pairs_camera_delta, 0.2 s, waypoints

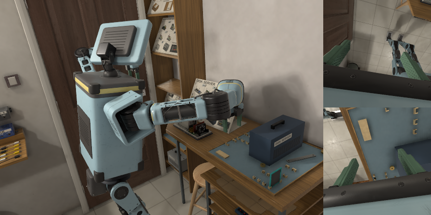R 364 99 1226, 12 91 39, 85 -30 44, 86. L -190 -196 1671, 12 92 39, 51 28 -81, 110. Base. Camera 791, -12 -92 -39

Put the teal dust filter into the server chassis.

R: position x=+23 y=+14 z=-46 rotation rx=-0.2 ry=+0.1 rz=+0.0 | L: position x=+0 y=+0 z=+0 rotation rx=+0.0 ry=+0.0 rz=+0.0 | base forward=+0 left=+0 turn_left=+0.0
